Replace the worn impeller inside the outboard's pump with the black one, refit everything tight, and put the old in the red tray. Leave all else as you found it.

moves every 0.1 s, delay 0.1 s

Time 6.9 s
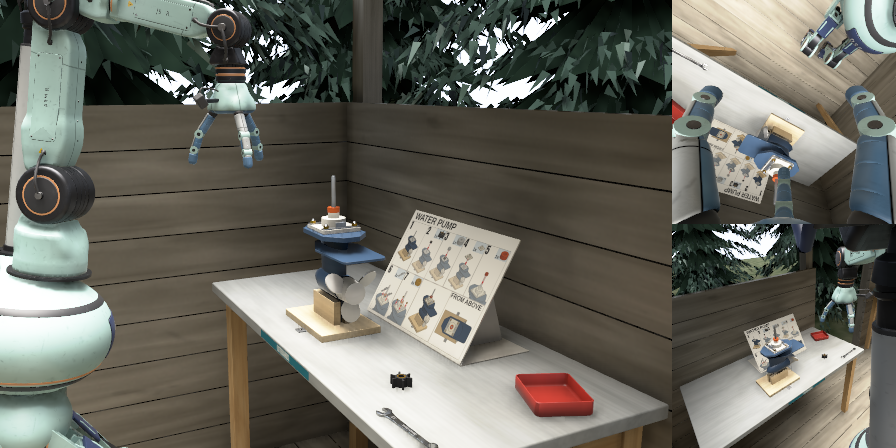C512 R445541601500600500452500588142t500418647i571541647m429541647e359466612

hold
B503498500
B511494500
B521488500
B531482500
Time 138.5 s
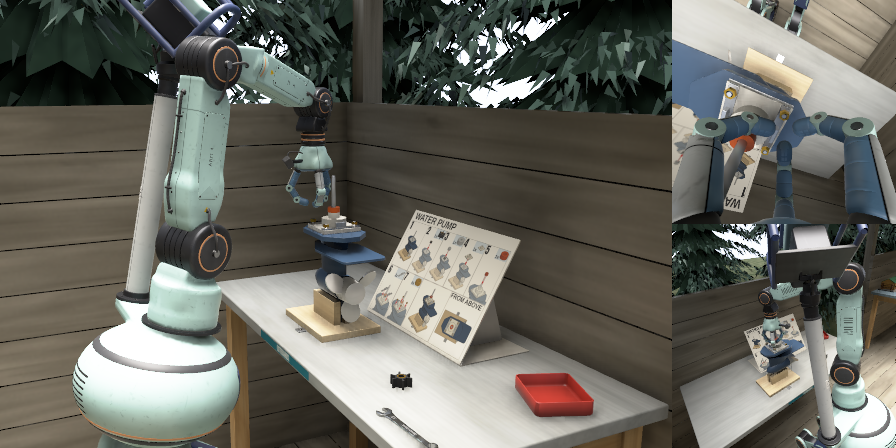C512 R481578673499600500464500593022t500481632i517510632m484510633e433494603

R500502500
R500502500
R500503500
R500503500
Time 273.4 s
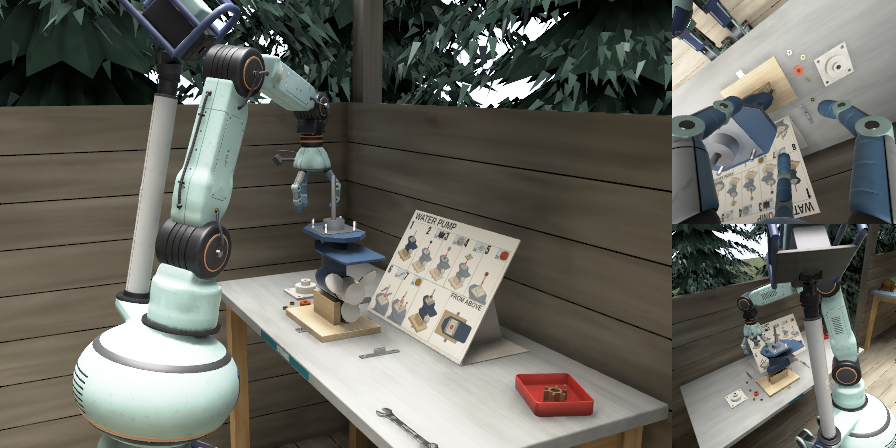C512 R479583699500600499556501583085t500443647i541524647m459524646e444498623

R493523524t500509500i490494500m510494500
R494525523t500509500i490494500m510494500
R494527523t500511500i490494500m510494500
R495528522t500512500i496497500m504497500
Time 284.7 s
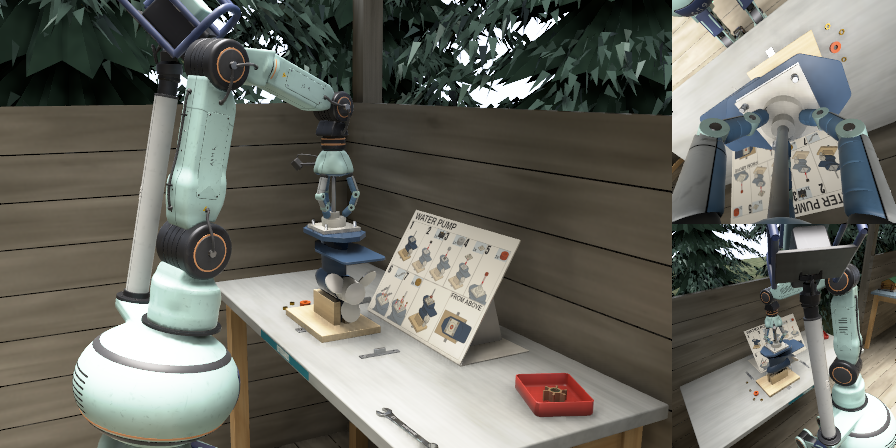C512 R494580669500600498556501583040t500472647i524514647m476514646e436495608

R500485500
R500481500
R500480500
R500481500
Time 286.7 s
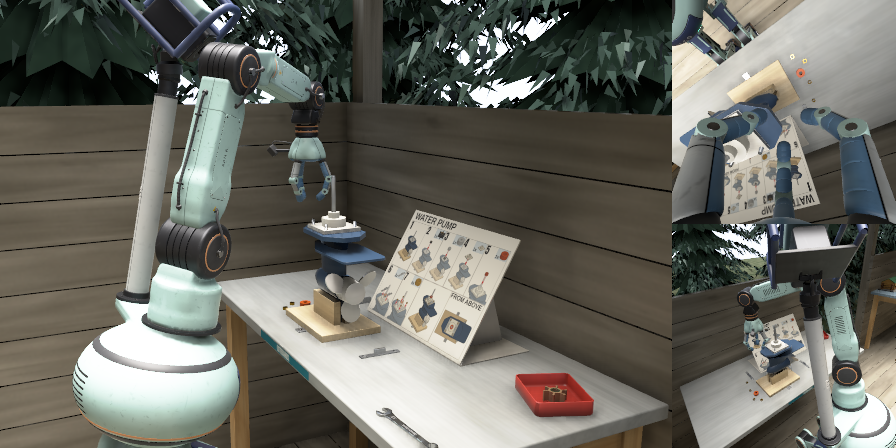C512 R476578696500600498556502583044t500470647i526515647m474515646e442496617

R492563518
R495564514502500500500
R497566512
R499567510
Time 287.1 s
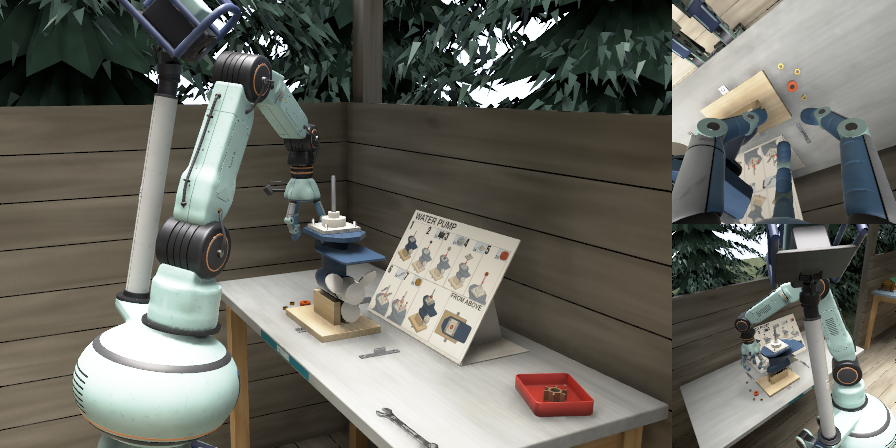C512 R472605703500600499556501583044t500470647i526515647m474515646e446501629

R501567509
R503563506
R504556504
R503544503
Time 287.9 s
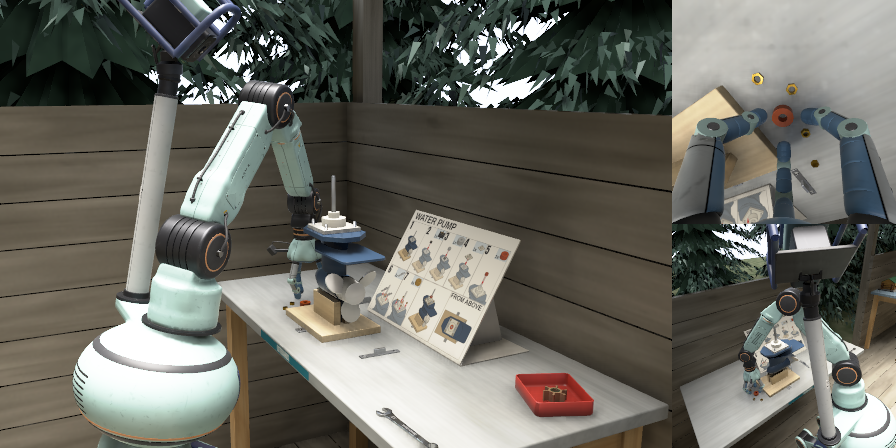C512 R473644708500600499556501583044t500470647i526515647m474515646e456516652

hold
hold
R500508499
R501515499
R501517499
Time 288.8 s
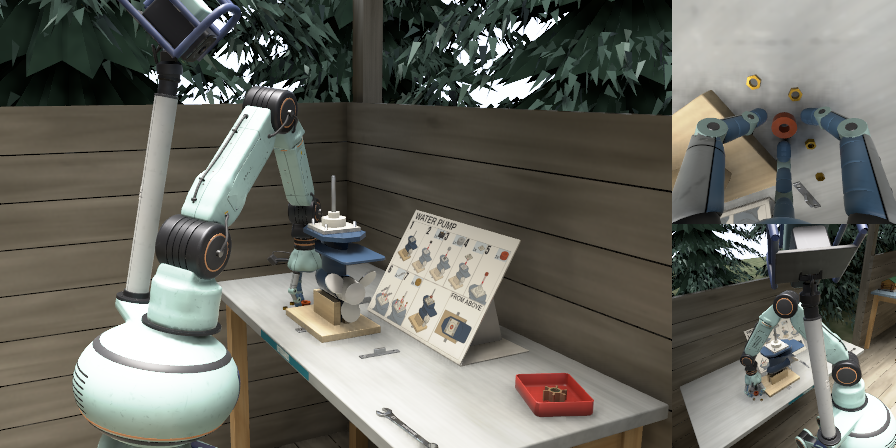C512 R474650707500600500556500583044t500470647i526515647m474515646e458519655

Rt500506500i495498500m504498500
hold
Rt500506500m504498500
Rt500506500i495497500m504498500
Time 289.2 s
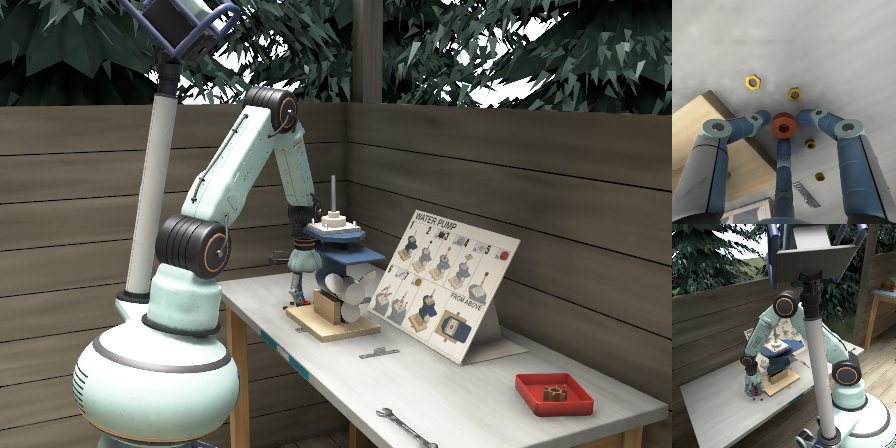C512 R474650707500600500556500583036t500475647i523513647m477513646e458519655

Rt500506500i495497500m504498500
R500501500t500506500i495497500m504498500
Rt500506500i495497500m504498500
Rt500502499i498499499m501499499
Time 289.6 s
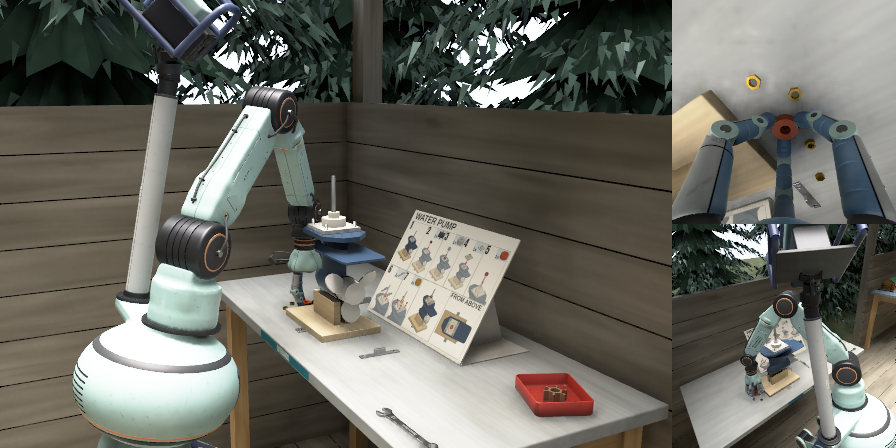C512 R474650707500600500556500583026t500481648i518511647m481511647e458519655

Rt500505497i494496496m505497497
Rt500508496i490494494m510494495
R500500500t500509496i488493494m511494495
R500496500i489493495
R500491500
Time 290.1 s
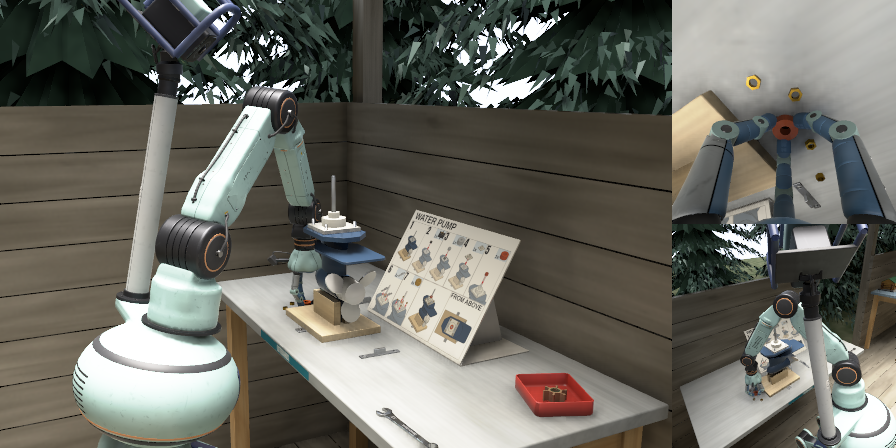C512 R474650707500600500556500583024t500482646i517510646m482510646e458518655

R500488500
R500486500
R500478500
R501467499
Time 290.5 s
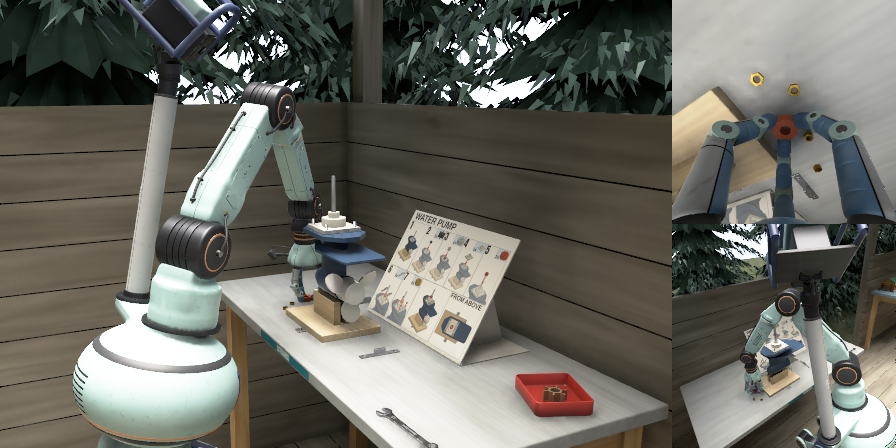C512 R474644707500600500556500583024t500482646i517510646m482510646e456515651

R501453498
R502440497
R503434495
R505433493
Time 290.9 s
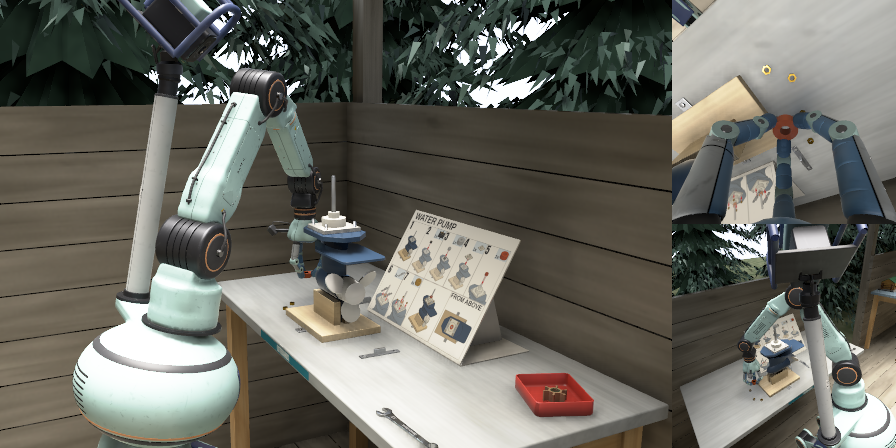C512 R474626706500600501556499583024t500482646i517510646m482510646e452508642

R506434491
R507434489
R509434485
R511437482
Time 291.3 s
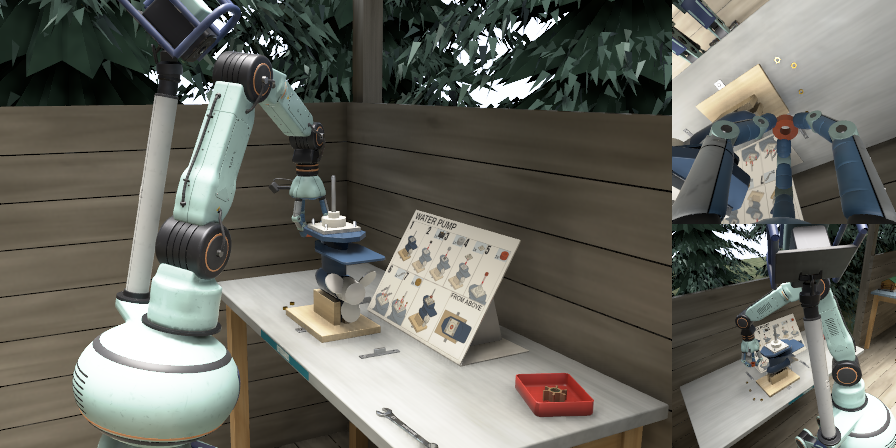C512 R477596702500600501556499583024t500482646i517510646m482510646e446500627

R514437478
R516439474
R519444468
R521448463
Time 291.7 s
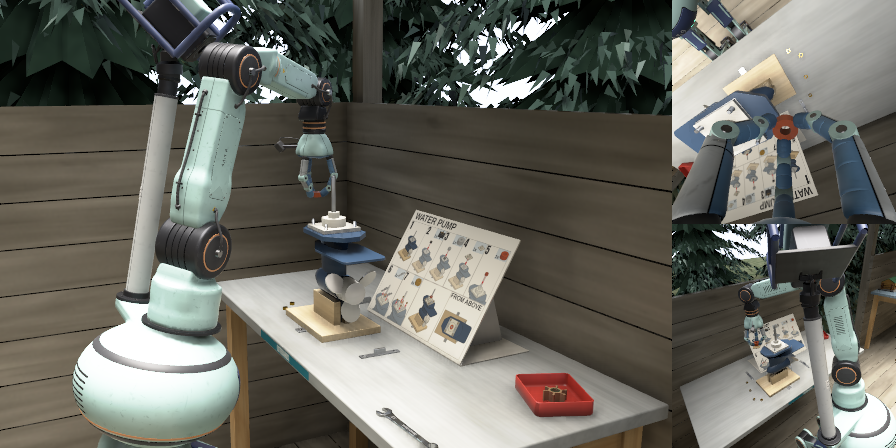C512 R482569693500600501556499583024t500482646i517510646m482510646e441496616

R522457458
R521470457
R516484464
R510495473
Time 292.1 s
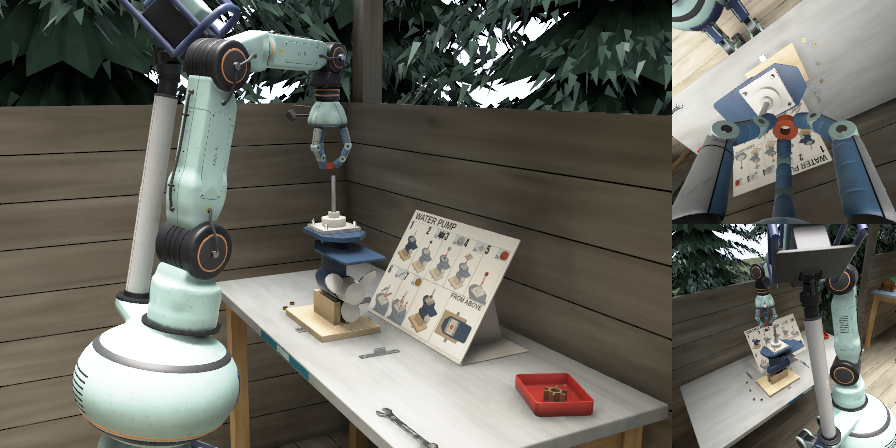C512 R491550676500600502556499583024t500482646i517510646m482510646e436494608

R505500486
Rm511496496
hold
R500501501499500500500
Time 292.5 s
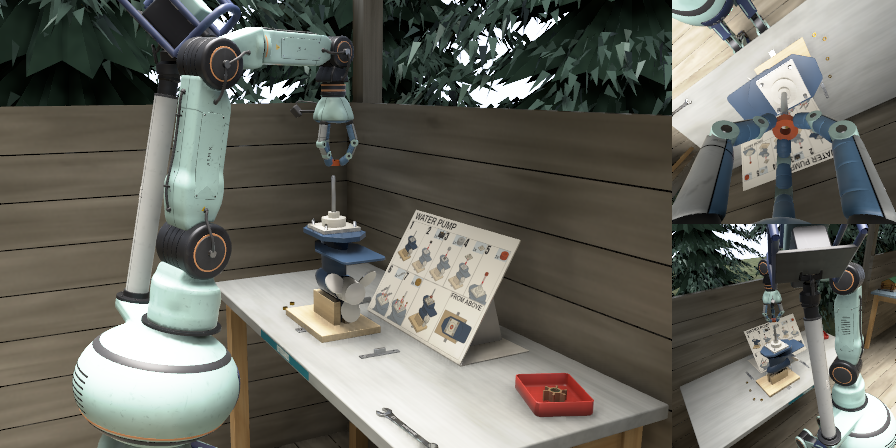C512 R494549668500600501556499583024t500482646i518510646m482510646e434494605

hold
hold
hold
R500505499
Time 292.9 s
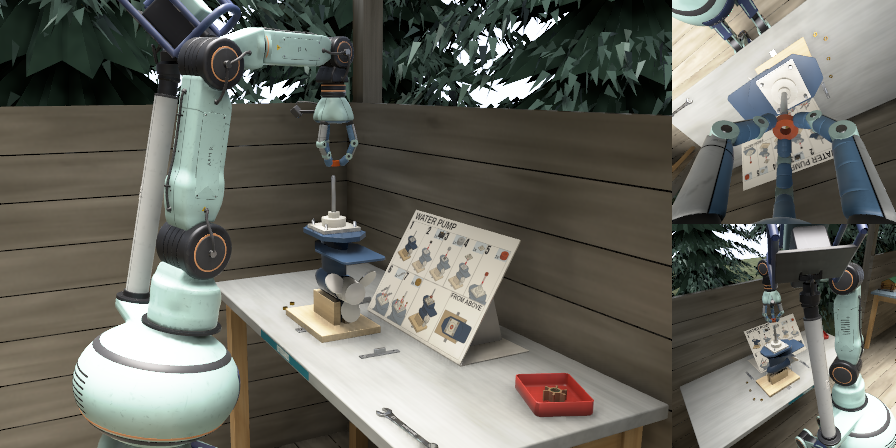C512 R494549668500600500556500583024t500482646i518510646m482511646e434494606

R500510499
R499511499501500501500
R499511499
R500510499
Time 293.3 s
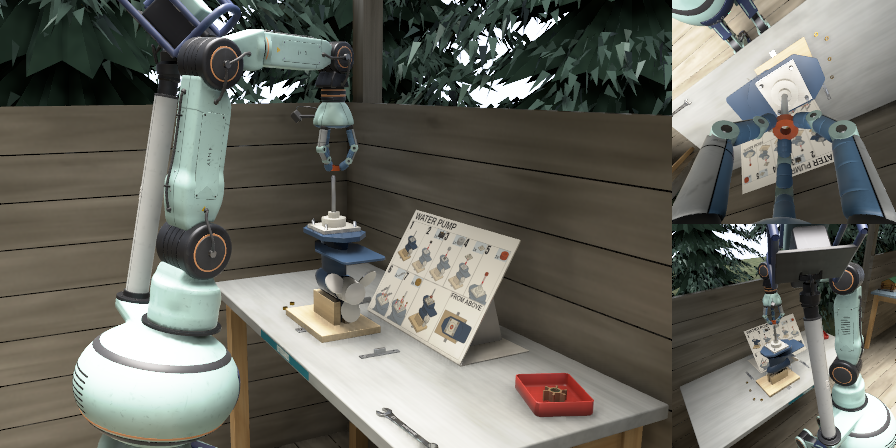C512 R494553668499600500556500583024t500482646i518510646m482511646e434494605

R500509499
R500508500
R500506500
R500504500
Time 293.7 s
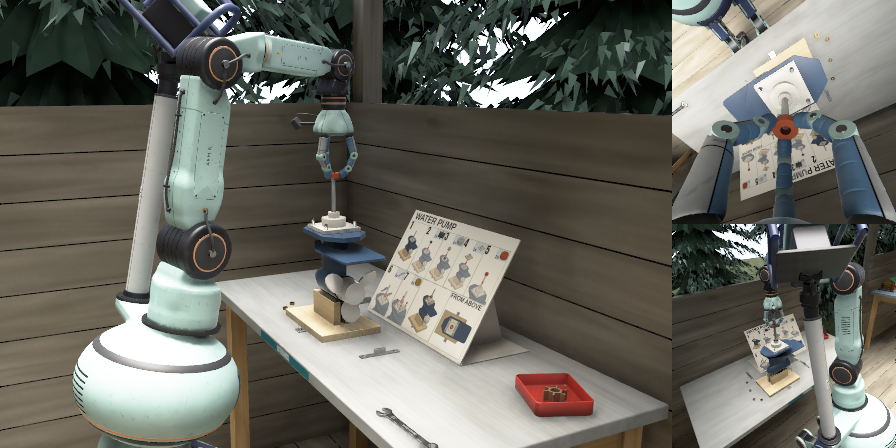C512 R494557668499600501556500583024t500482646i518510646m482511646e433494605

hold
hold
R500500500
R500502500
R500509500
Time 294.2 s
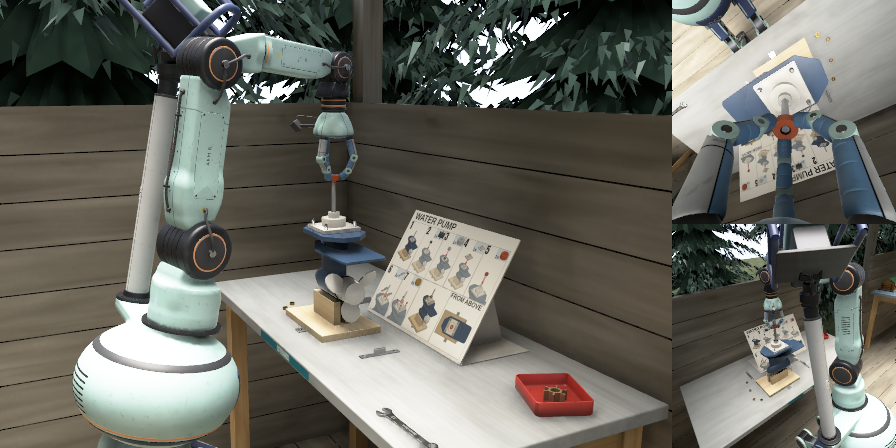C512 R494558668499600501556500583024t500482646i518510646m482511646e433494605

R500517500
R500525500m510494495
R500529500
R500529500
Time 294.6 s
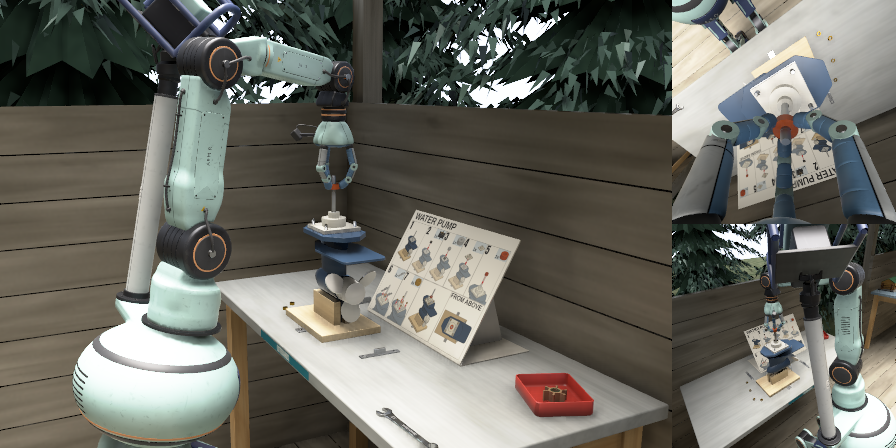C512 R494565668499600501556500583024t500482646i518510646m482511646e434494606

R500527500
R500521500
R500512500
R499506500
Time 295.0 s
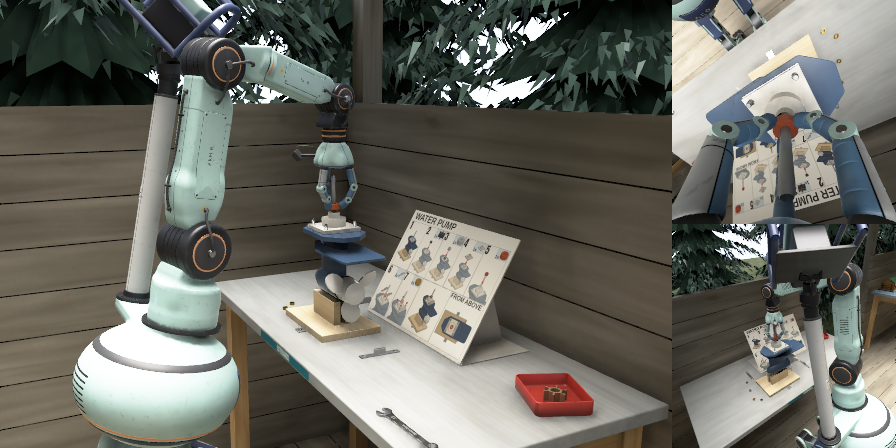C512 R494576668499600501556500583024t500482646i518510646m482510646e435494607

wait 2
Rt500504498i494497498m505498498
Rt500500501i499500500m501500500
Rt500498500i502501500m498501500
Rt500496500i504502500m497502500
Rt500489499i508505500m492505500
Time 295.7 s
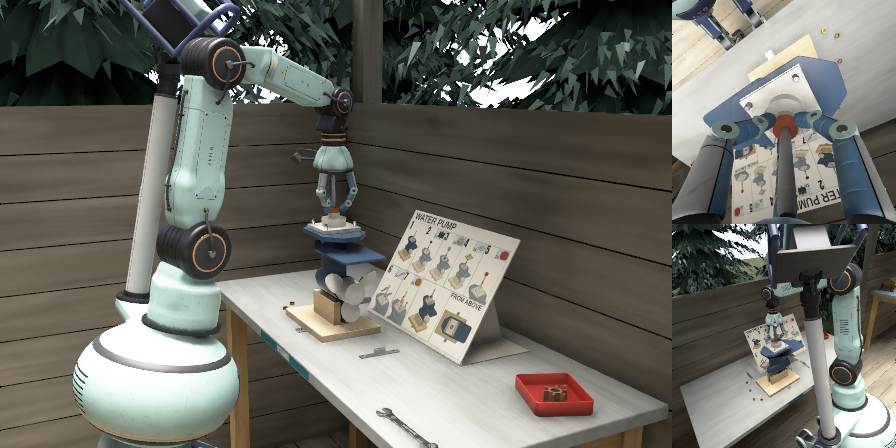C512 R494577668499600501556500583026t500480647i519511647m481511646e435494607

Rm492505500
Ri504503500m495502500
Rt500498500
hold
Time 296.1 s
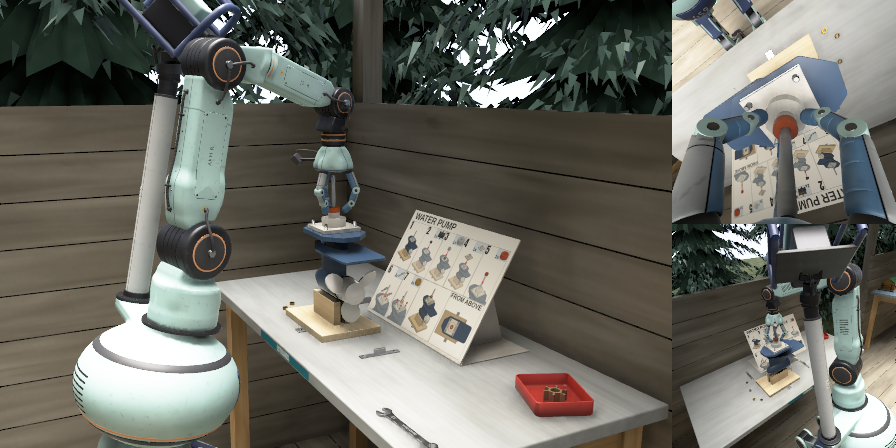C512 R494578668499600501556500583045t500470646i526515647m474515646e435494607

hold
R500492500t500501500i498499499m501500500
R500483500t500504499i494496498m505497499
R500479500t500501500i499499500m501500500
R500479500t500503499i496497499m504498499
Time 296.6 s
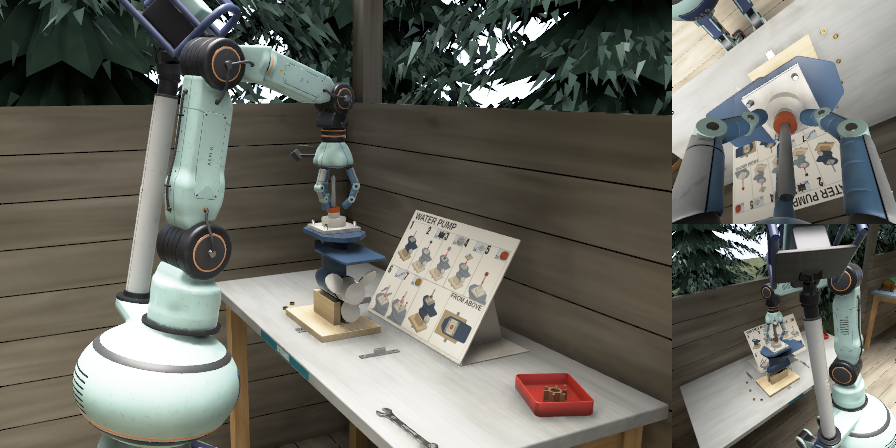C512 R494574668499600501556500583042t500471646i524514646m475514646e434494606

R500479500t500501501i500500501m501500501
R500479500t500502500i497499500m503499500
R500479500t500501501i501501501m500500501
R500479500t500502499i497498499m503498499
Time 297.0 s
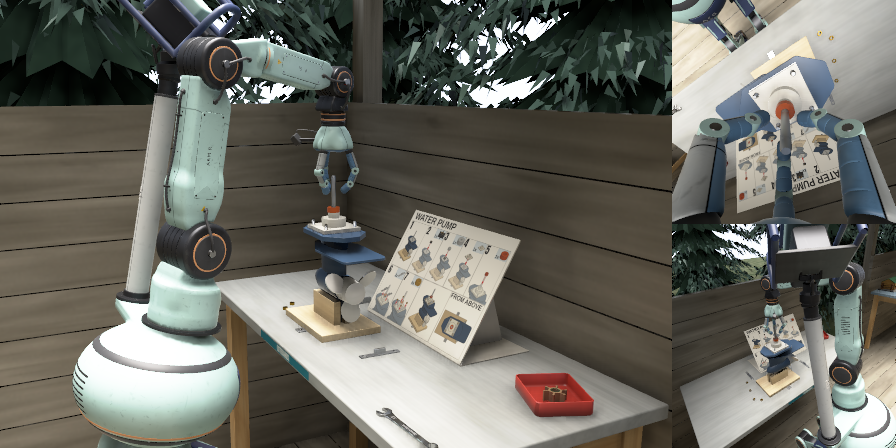C512 R494563668499600501556500583036t500473646i521513646m478513646e433494605

R501479500t500500501i502501500m499500500
R502479502t500499500
R507478510i502501501
R514480520499500499500
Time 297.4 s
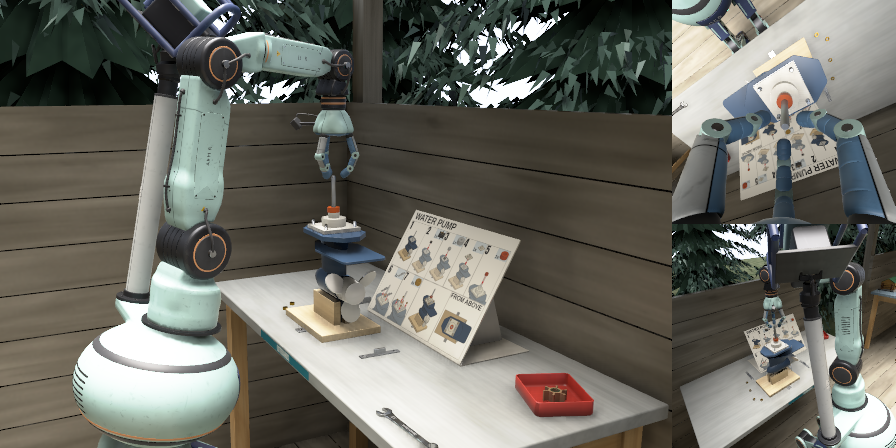C512 R494555668499600501556500583036t500474647i522513646m478513646e434494605

R524492534498500499500
R530507545497500499500
R529526548
R525539544499500498500
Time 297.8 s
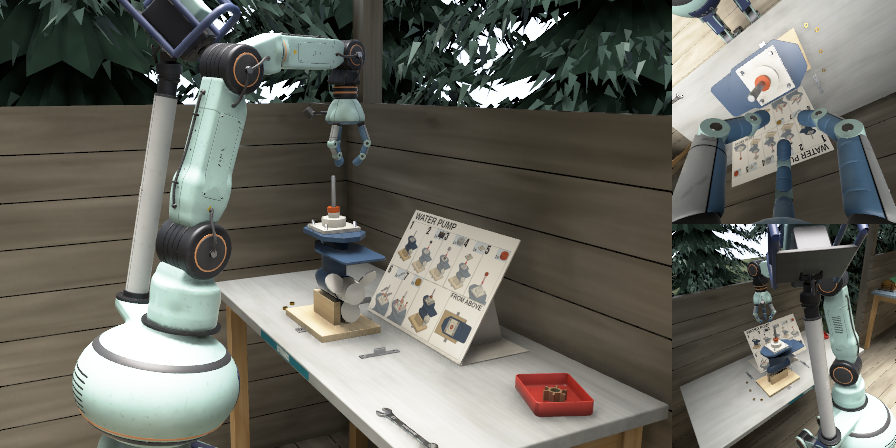C512 R503551681500600498556502583037t500473646i523513647m477513646e445497618

R519548538499500498500
R515553533
R513558529499500499500
R510559525
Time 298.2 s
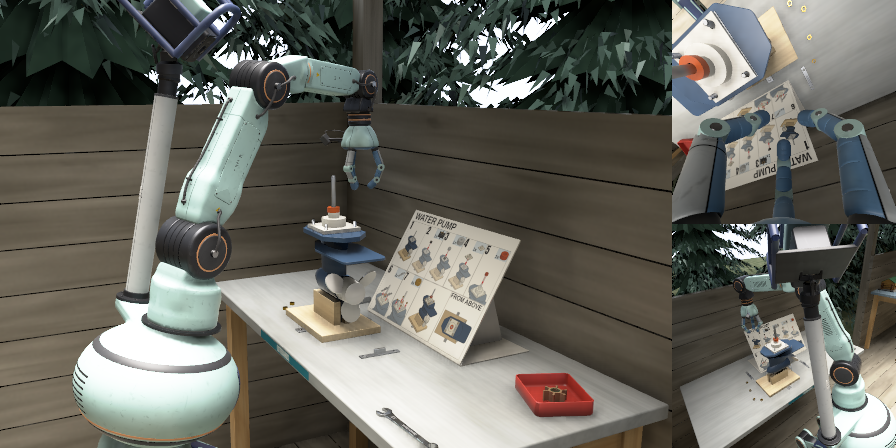C512 R512571698501600496556503583037t500473646i523513647m477513646e456505633

R506561523
R504562520500499499500
R503562517
R502563516
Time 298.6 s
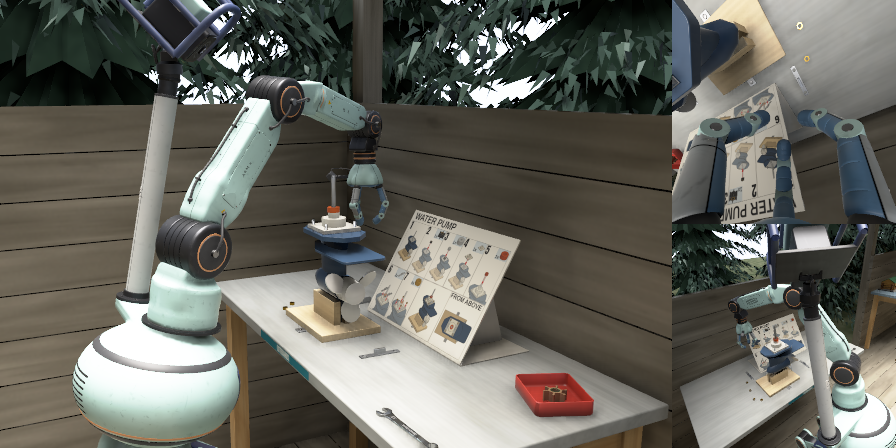C512 R515597708502600494555504583037t500473646i523513647m477513646e463514644

R501563514501500499500
R500564513
R499560511500500499500
R498554509
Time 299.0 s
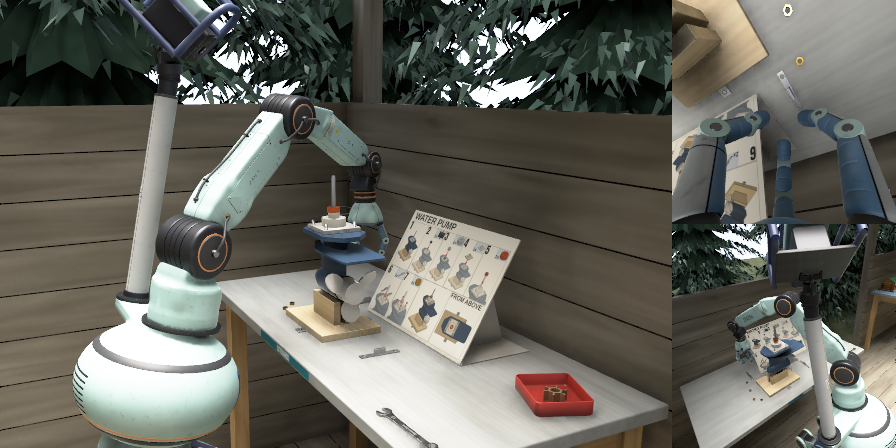C512 R515627715503600494555504583037t500473646i523513647m477513646e470527656

R498541507
R498527504
R499513502
hold
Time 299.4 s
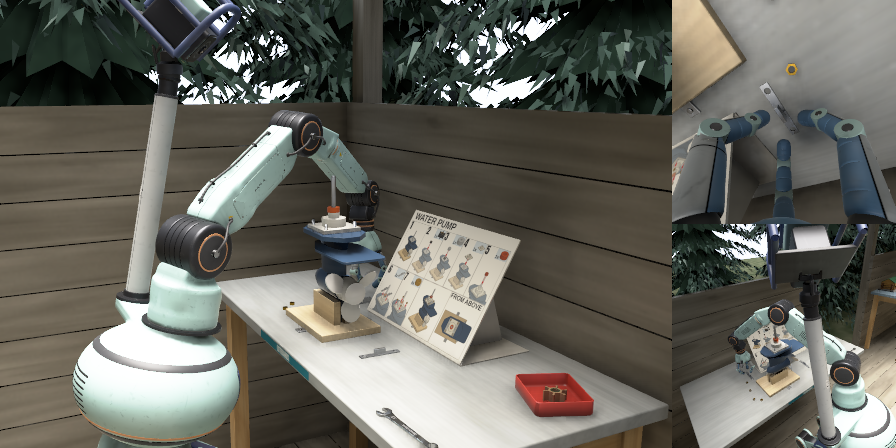C512 R515642718503600493555504583037t500473646i523513647m477513646e472533660

R500501500
hold
hold
hold
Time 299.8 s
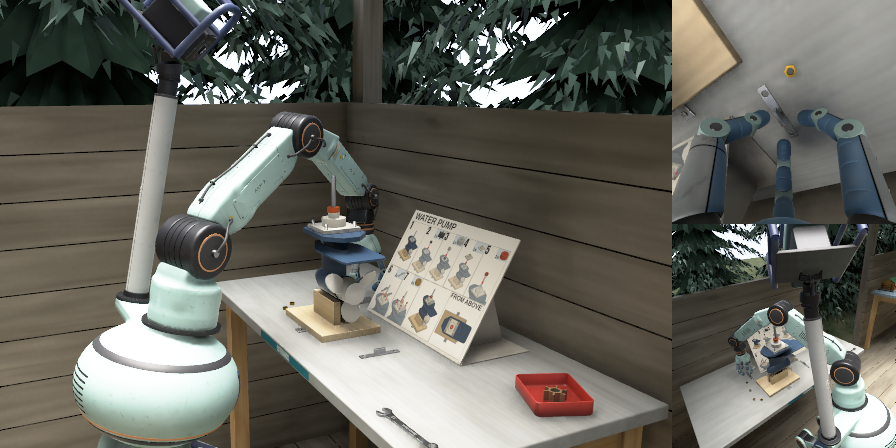C512 R515643718503600494555503583037t500473646i523513647m477513646e473534660

R499507500
R498515501500501500500
R499517501
R500513501
